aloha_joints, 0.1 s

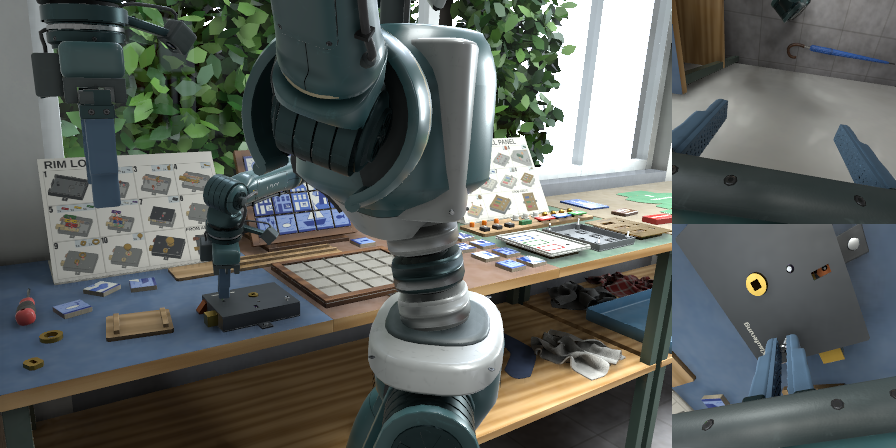R joints 55 44 -83 119 -133 96 -136, 373 -192 56, 15 -22 -96, -48 84 -26, 8. L joints 18 128 4 137 133 -79 78, 252 299 359, -1 -1 -100, -64 76 0, 110. Torso joints 446. Base. Camera -84 737 452, 24 -94 -25, -97 -25 2
[0.309, 2.239, 0.068, 2.391, 2.322, -1.384, 1.359, 1.00, 0.954, 0.766, -1.452, 2.075, -2.315, 1.680, -2.371, 0.07, 0.446, 0.000, 0.000, 0.000]

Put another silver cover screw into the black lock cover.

[0.310, 2.239, 0.069, 2.391, 2.322, -1.384, 1.359, 1.00, 0.952, 0.787, -1.433, 2.070, -2.273, 1.649, -2.397, 0.00, 0.446, 0.000, 0.000, 0.000]
